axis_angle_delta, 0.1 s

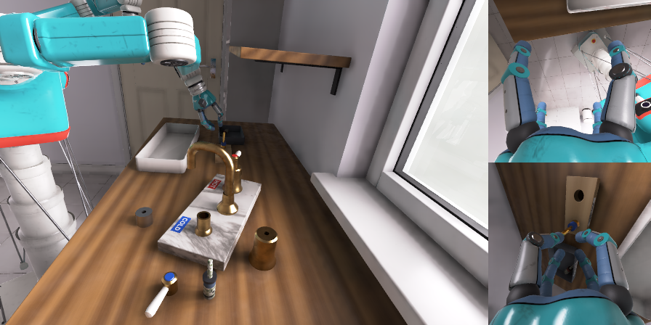R 547 -288 117, 39 -25 -88, -15 93 -33, 28, tips 0 -21 123, 21 0 123, 0 21 123, -20 0 123. L 412 74 298, 0 0 -100, 0 -100 0, 126, tips 0 73 123, 73 0 123, 0 -73 123, -73 0 123. Base. Camera 46 -966 379, 63 64 -44, 74 -67 9

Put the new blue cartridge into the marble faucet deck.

right position: 0.9 -0.5 -0.5; gripper: 2.8; thumb: 0.0 0.0 0.0; index: 0.0 0.0 0.0; middle: 0.0 0.0 0.0; ring: -0.1 0.0 0.0
left position: 0.0 0.0 0.0
base: 0.0 0.0 0.0
